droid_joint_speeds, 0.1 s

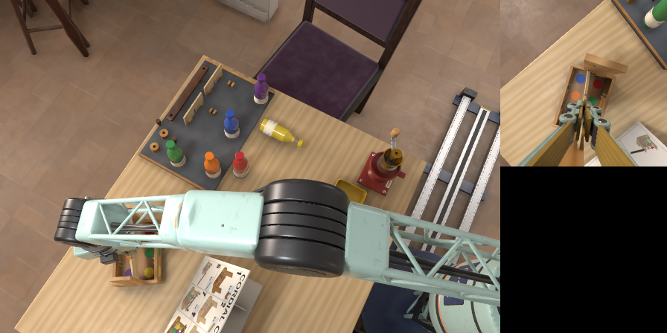R joints -23 62 64 0 54 -112, 959 383 127, 1 0 -100, -72 -70 0, 4. Torso joints 176. Base. Camera 585 357 1276, 17 -28 -94, -86 -51 0

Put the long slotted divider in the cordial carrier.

[0.00, 0.03, -0.01, 0.00, -0.02, 0.40, 1.00, 0.000, 0.000, 0.000, 0.00]
